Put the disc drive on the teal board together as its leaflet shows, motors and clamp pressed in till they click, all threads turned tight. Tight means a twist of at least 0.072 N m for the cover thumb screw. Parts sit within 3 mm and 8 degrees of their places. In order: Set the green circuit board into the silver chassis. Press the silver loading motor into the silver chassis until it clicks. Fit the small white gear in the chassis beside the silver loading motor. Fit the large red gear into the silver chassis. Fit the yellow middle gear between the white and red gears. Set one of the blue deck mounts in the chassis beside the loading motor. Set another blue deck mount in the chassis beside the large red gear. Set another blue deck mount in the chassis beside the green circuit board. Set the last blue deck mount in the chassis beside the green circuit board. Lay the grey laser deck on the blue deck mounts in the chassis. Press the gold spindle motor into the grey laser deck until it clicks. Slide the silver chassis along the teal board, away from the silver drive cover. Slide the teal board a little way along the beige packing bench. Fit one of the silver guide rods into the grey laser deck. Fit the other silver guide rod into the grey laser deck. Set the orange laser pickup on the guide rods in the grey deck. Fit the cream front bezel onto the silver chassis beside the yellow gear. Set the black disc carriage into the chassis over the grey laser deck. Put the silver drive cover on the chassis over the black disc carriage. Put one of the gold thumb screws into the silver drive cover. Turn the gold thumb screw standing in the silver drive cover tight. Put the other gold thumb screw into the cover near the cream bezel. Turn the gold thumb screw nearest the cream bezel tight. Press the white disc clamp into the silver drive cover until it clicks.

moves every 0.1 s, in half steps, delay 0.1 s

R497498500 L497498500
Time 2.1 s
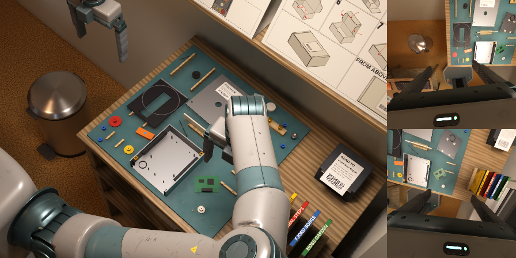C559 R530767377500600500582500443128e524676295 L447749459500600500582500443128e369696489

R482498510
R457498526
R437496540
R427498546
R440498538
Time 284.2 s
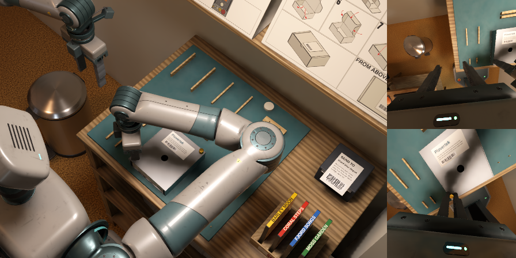C559 R466816415501600500511500401012e544747384 L435787463500600500574500433072e361741499

R500498497500500500506
R500498497500498500500
R499498498502466499500
R500498497502420499500
R500498497500382500500
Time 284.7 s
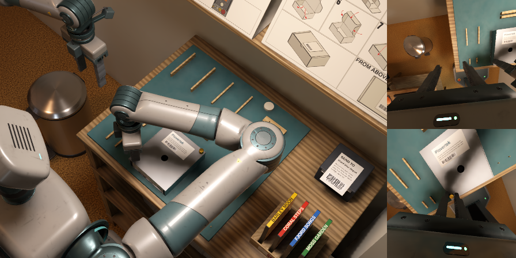C559 R466816415501600501521500402018e544747384 L435787463500600500574500433072e361741499

R500498497500364500500
R500498497500360500500
R500498497500358500500
R500498497499358498500
R500500497500358497500
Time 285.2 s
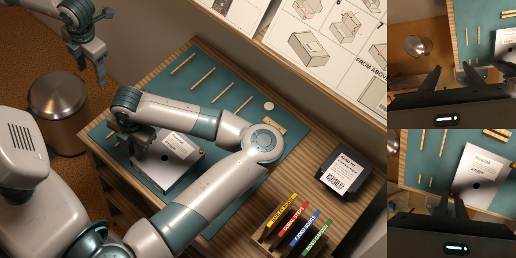C559 R467816415500600501594500466018e545749384 L435787463500600500574500433072e361741499

R499500498502358499500
R499500498500358500500
R500498497500358500500
R500498497500358500500
R500498497502358499500
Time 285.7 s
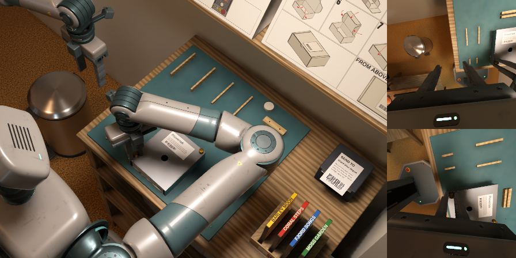C559 R466816415500600500576500565018e545751384 L435787463500600500574500433072e361741499

R500498497502358499500
R500498497502358499500
R500498497499358498500
R500498497499358498500
R500498497500358500500
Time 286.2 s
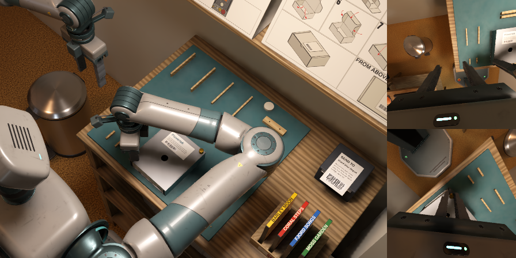C559 R466816415500600500480500598018e544753384 L435787463500600500574500433072e361741499

R499500498502358499500
R502500499502360499500
R500498497502360499500
R500498497500358500500
R500498497500358500500
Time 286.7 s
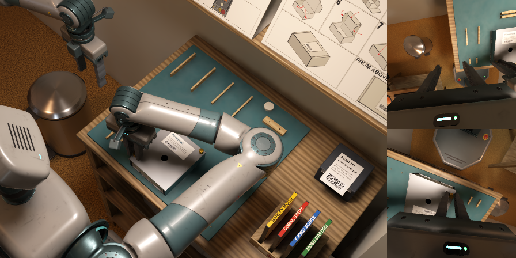C559 R467816415501600501405500531018e544754384 L435787463500600500574500433072e361741499

R500498497500358500500
R500498497500358500500e500498500
R500498497499360498500
R500498497500392500500
R499498498500438500500
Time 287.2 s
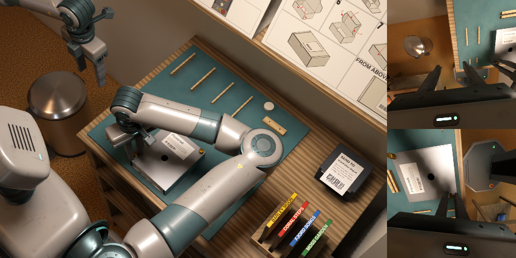C559 R467816415501600500426501432018e544755384 L435787463500600500574500433072e361741499

hold
hold
hold
R500500497500500500482
hold
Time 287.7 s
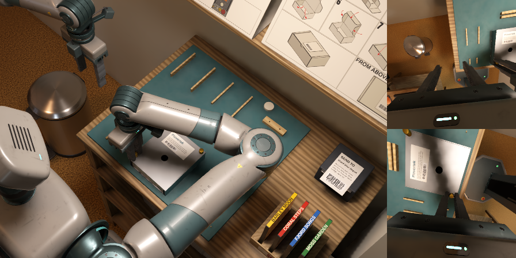C559 R466816415500600500439501421018e544755384 L435787463500600500574500433072e361741499

hold
hold
R500500497500502500500
R500500497500532500500
R500500497500574500500
R500500497500610500500
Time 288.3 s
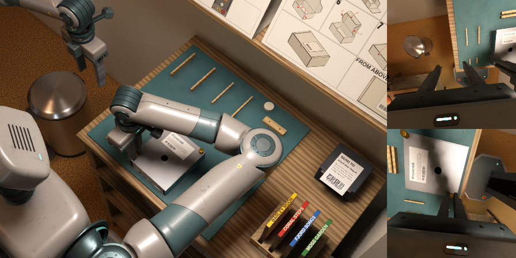C559 R466816415500600500427501432012e544755384 L435787463500600500574500433072e361741499

R500500497500626500500
R500498497501630502500
R500498497501630502500
R500498497501630502500
R500498497500630500500
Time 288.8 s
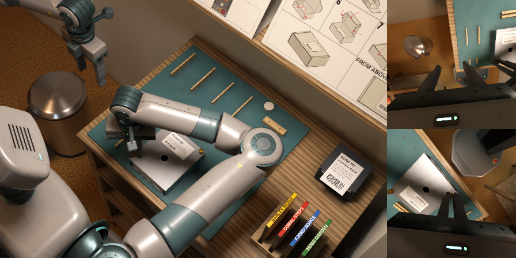C559 R467816415500600501402500520012e545753384 L435787463500600500574500433072e361741499

R500498497500612500500
R500498497500584500500
R499498498500558500500
R499498498500546500500
R499498498500544500500
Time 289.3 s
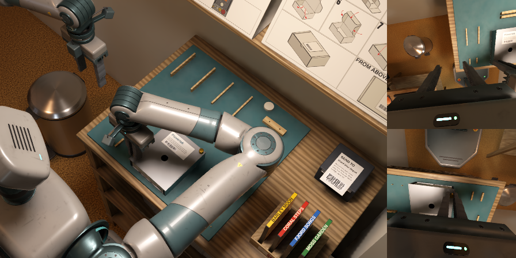C559 R467816415501600500433500574012e545753384 L435787463500600500574500433072e361741499

R499498498500544500500
R499498498501564502500
R499498498501592502500
R499498498501616502500
R499498498501626502500
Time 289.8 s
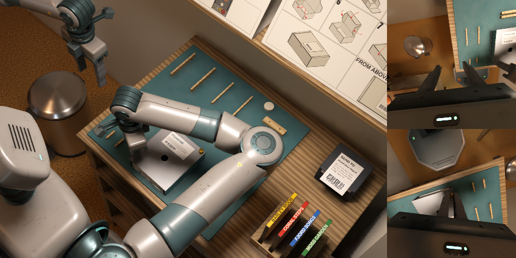C559 R467816415501600500482500598012e545752384 L435787463500600500574500433072e361741499

R499498498501610502500
R499498498501582502500
R499498498501560502500
R499498498503548500500
R499498498503544500500
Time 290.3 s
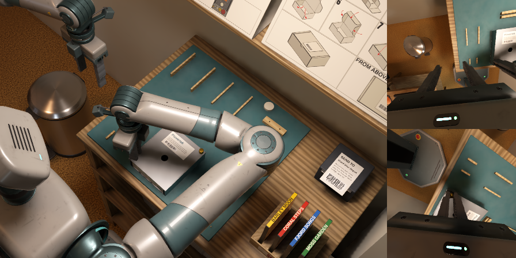C559 R467816415501600500544500590012e545751384 L435787463500600500574500433072e361741499

R499498498501544502500
R499498498501564502500
R499498498501592502500
R499498498501616502500
R499498498501628502500
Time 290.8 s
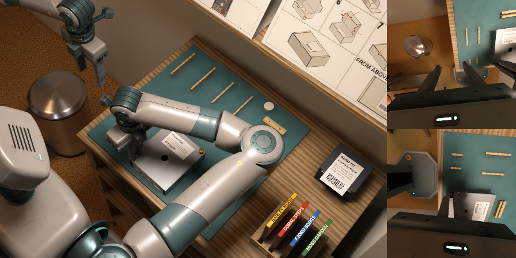C559 R467816415501600500584499554012e545750384 L435787463500600500574500433072e361741499

R499498498501630502500
R499498498501632502500
R500498500501632502500
R500498500501632502500
R500498500501630502500
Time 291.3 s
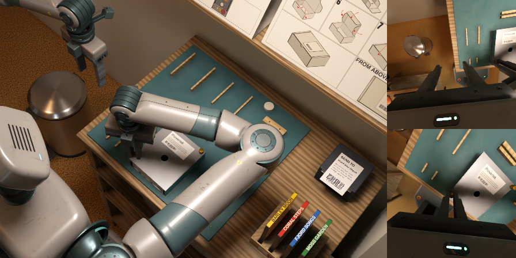C559 R466816415501600500591499460012e544749384 L435787463500600500574500433072e361741499

R500498500501630502500
R500498500503632500500
R502498499503630500500
R502498499503600500500
R502498499501558502500
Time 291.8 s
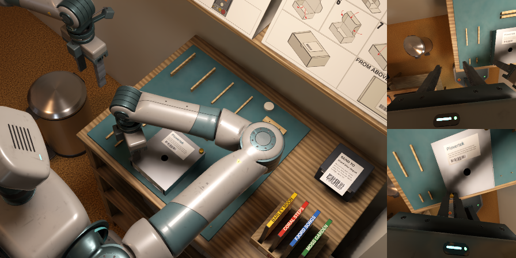C559 R466816415501600500521500402012e544747384 L435787463500600500574500433072e361741499

hold
hold
hold
R502498499502500499510
R502498499502500499506
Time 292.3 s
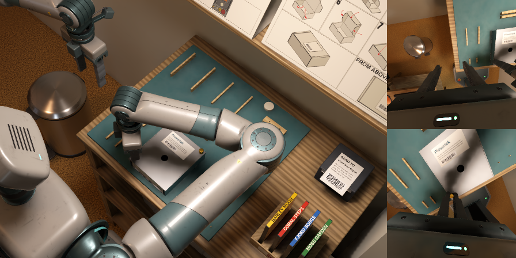C559 R466816415500600501511500401022e545747384 L435787463500600500574500433072e361741499

R500498497500498500500
R499498496500466500500
R499498496500420500500
R500498497500382500500
R500500497500364500500
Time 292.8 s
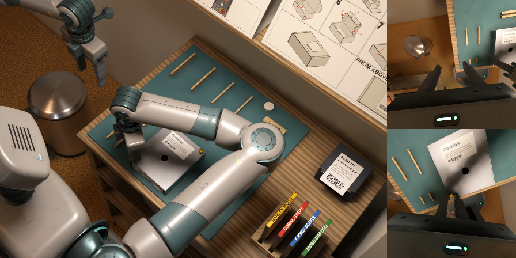C559 R466816415500600501547500412018e545748384 L435787463500600500574500433072e361741499

R500500497502360499500
R500498497502358499500
R500498497500358497500
R499498498499358498500
R499498498499358498500
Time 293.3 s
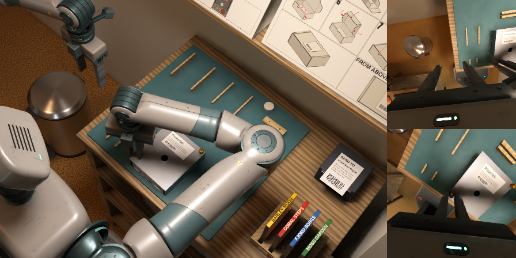C559 R466816415501600501600499497018e545750384 L435787463500600500574500433072e361741499

R500498497500358500500
R500498497502358499500e502504499
R500500497502358499500
R500500497502358499500
R500500497499358498500
